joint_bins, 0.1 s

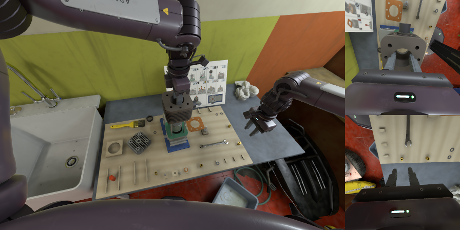R joints 96 62 -109 93 -75 2 13, 481 -361 942, 0 0 -100, 95 31 0, 30. L joints 131 5 -123 89 -62 41 -80, 496 2 1126, 0 0 -100, -95 -31 0, 36. Torso joints 791. Base. Head 3 52. Camera 133 1 1495, 61 3 -79, 5 -100 0

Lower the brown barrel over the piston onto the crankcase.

128 128 128 128 128 128 128 70 127 128 128 128 128 127 128 117 128 128 128 128 128 128
